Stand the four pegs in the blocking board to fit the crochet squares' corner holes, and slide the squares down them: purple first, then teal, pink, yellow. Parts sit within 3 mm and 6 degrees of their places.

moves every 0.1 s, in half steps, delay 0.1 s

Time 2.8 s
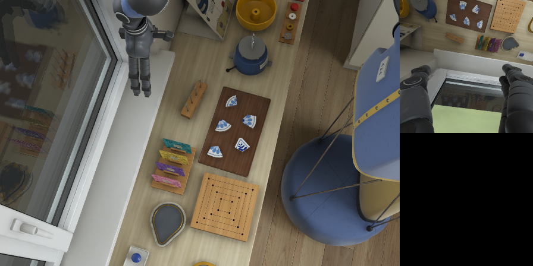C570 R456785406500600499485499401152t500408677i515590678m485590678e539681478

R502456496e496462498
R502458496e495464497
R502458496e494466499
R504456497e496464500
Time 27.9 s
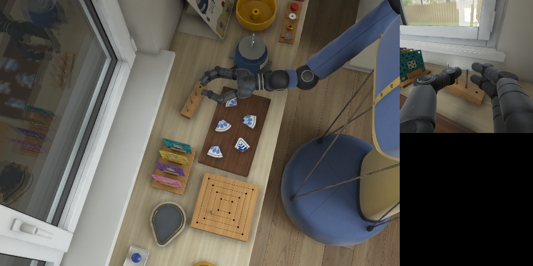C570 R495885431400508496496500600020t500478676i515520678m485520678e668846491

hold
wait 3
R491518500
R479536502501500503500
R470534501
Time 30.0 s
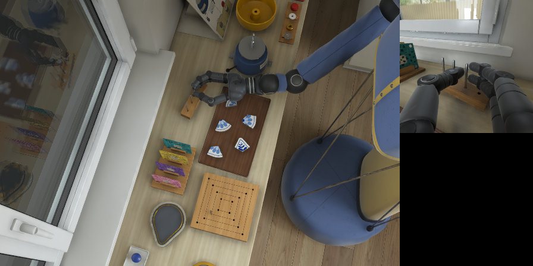C570 R487892431400507496496500600007t500485676i515514678m485514678e661849486

Rt500505500i500495500m500494500
Rt500501499i500499499m500498499
Rt500504498i500497498m500496498
Rt500507496i500495497m500495497
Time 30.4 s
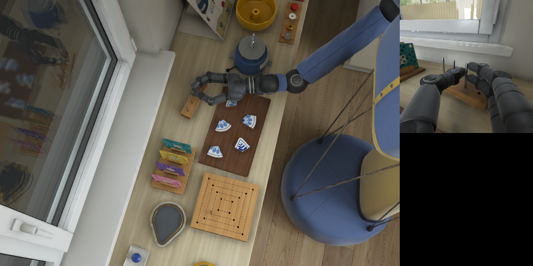C570 R487892431400507496496500600003t500486677i515512678m485512679e661849486

hold
Rt500507497m500495498
hold
hold
R501488498t500509497i500493498m500493497
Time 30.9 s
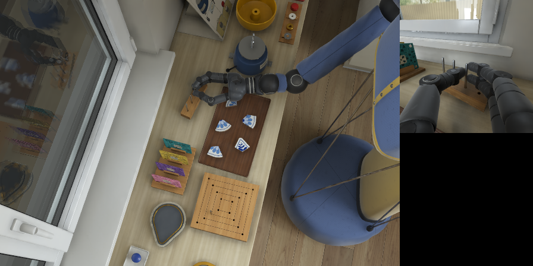C570 R487892431400507496496500600002t500487676i515511678m485512678e661849486

R501476498m500492497e498496512
R501462498t500509496e501494516
R505454494e505492516
R523462473500496500500
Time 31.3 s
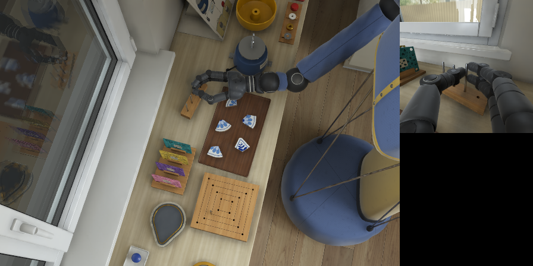C570 R487887431400507496496500600001t500488676i515512678m485511678e662848489

R540474449502494501500
R550482420502492501500
R550482398500490500500e523506478
R545486386500490500500e515510467
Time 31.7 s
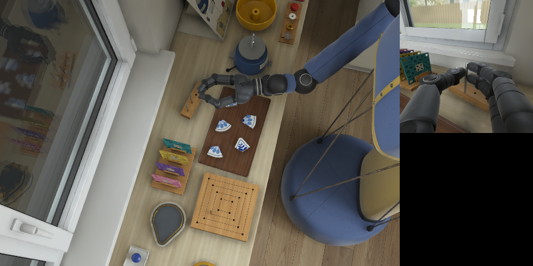C570 R496882418401507491491499600001t500488676i515512678m485511678e667848486

R541488382500490500500e511514456
R535490381500490500500e508516450
R533492380499492502500e503516445
R529494378499492502500e500516439
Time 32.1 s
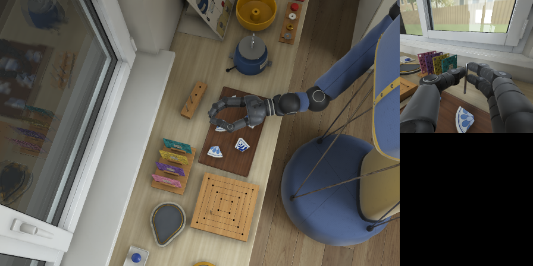C570 R503880396401508485485500599001t500488676i515512678m485511678e669851478

R528496375500492500500e499516436
R526494376500492500500e497516436
R525494378500492500500e495514435
R522498379500492500500e492512433
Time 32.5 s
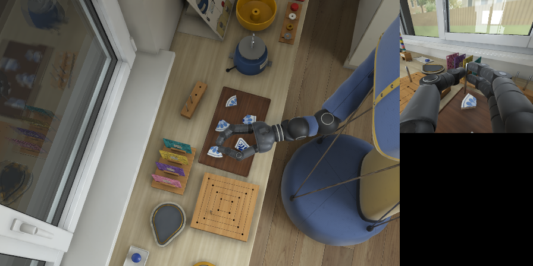C570 R510879366402507479479500598001t500488676i515512678m485511678e669855459

R523500377501490498500e490510432
R521498376501490498500i500492496e487508433
R521500376500490500500e486506432
R520502378500490500500e483506433
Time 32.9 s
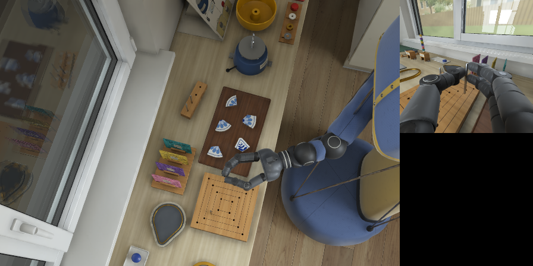C570 R514879342404508474474500596001t500488676i515511678m485511678e667857447

R521506380500488500500e483504437
R517510401501488498500e483502455
R513516428501488498500
R506516463
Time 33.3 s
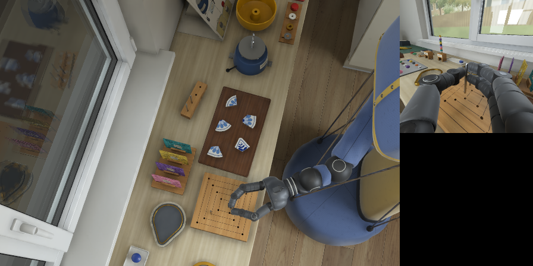C570 R519881317406507467467500594001t500487676i515511678m485511678e664857433

R504514488
R503508499
hold
hold
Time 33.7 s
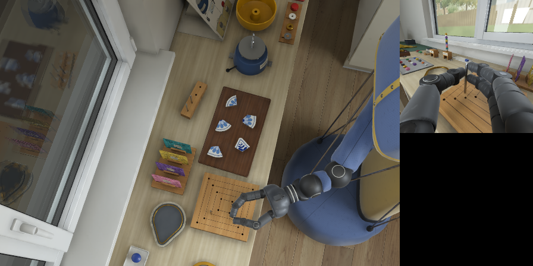C570 R520884313407508464464500593001t500487676i515511678m485511678e662858431

hold
hold
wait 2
R500508500501500498500
R499516502502502496500
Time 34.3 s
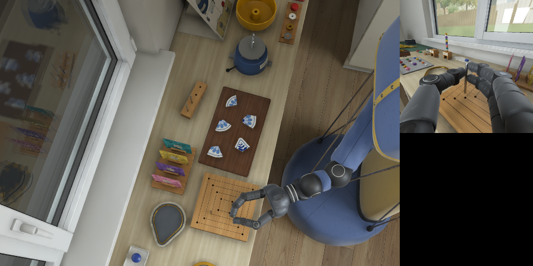C570 R520884313407508464464500593001t500487676i515511678m485511678e662858431

R500514500502502496500
R501508498
R501506498
R501506498i500493498
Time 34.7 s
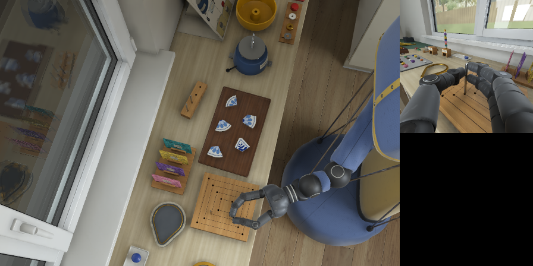C570 R519887313407510465464500593001t500487676i515511678m485511678e663858430

R501506498
R501506498
hold
hold
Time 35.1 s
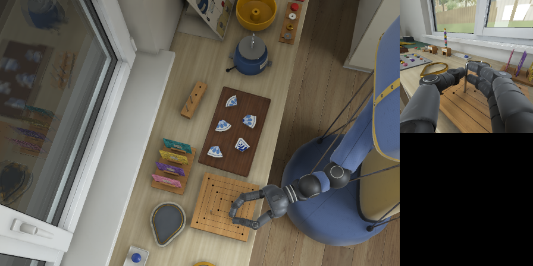C570 R519888313407510465464500593001t500488676i515511678m485511678e663858430

hold
R501504498
R501512498
R501516498
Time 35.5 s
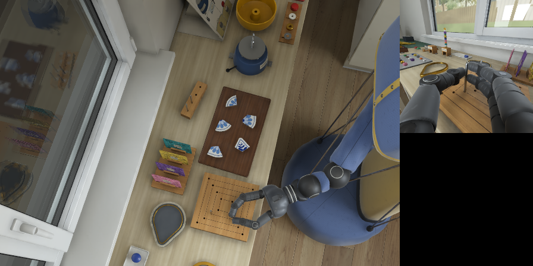C570 R519889313407510465464500593001t500488676i515511678m485511678e662858430

R502514496
R502510496
hold
hold
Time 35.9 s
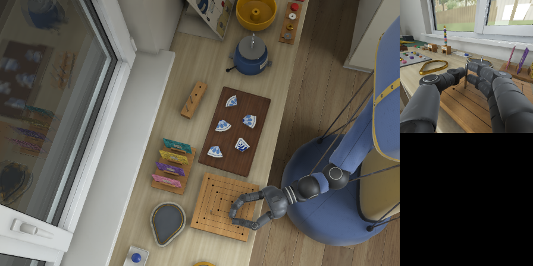C570 R519892313407510465464500593001t500488676i515511678m485511678e662858429

hold
Rt500505498i500496498m500496498
Rt500501500i500499500m500499500
Rt500498500i500502500m500502500
Rt500497500i500503500m500503500
Rt500496500i500504500m500504500
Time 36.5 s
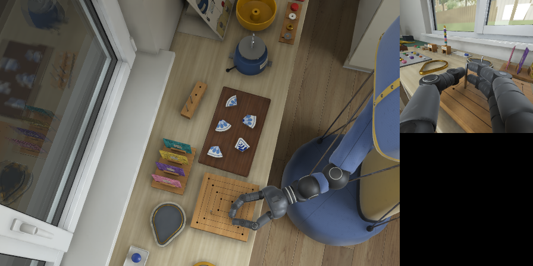C570 R519892313407510465464500593005t500486677i515513678m485513678e662858429

Rt500493500i500508500m500507500
hold
hold
Ri500502500m500502500
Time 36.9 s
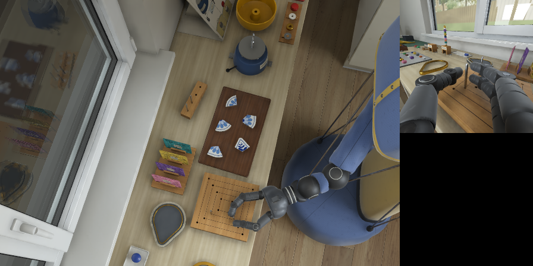C570 R519892313407510465464500593016t500480677i515519678m485518678e662858429

hold
hold
hold
R506494501
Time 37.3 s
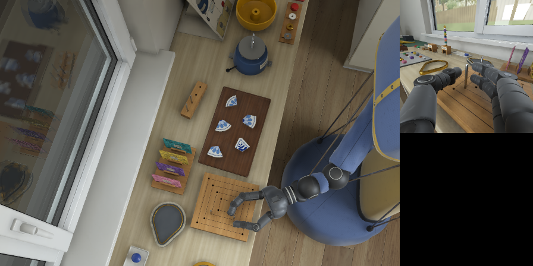C570 R519892313407510465464500593020t500478677i515521678m485520678e662858429

R516488504e506500514
R524478506
R530466511
R527454523
